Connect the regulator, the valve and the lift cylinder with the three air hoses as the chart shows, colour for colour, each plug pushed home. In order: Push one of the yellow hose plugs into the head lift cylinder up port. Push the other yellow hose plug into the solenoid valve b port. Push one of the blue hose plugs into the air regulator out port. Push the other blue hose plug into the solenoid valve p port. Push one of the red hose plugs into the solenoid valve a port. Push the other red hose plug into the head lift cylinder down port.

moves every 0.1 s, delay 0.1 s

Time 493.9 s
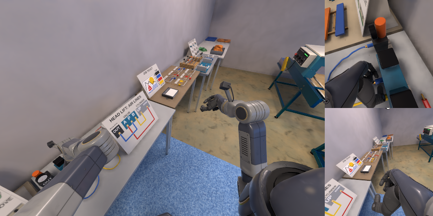C542 R550598362438568539554500584014t517526606i517568608m507543574r490540566l478539560e582629277 L371683328488584552530453583013t517472606i517433607m506456568r490460561l479461555e450590299

L503484492r500500502l500499503
L503477491m500500503e510480505
L504476494r500500502e508479505
L504479497r500500502l500500501
L502488498r500500502
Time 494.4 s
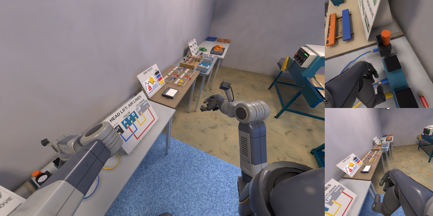C542 R550598362438568539554500584014t517526606i517568608m507543574r490540566l478539560e582629278 L373673325488584552530453583012t517472606i517433607m506456574r490460564l478460558e454583301

Lr500500502l500501501
hold
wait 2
Ll501500500
L499500498
hold
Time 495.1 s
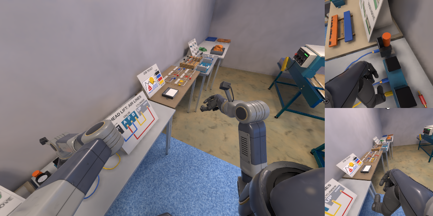C542 R550598362438568539554500584014t517526606i517568608m507543574r490540566l478539560e582629277 L373671325488584552530453583012t517472606i517433607m506456574r490460566l478461559e456581301

hold
hold
L503494498t500502500i500499500
L506485496
L507475491500501501500
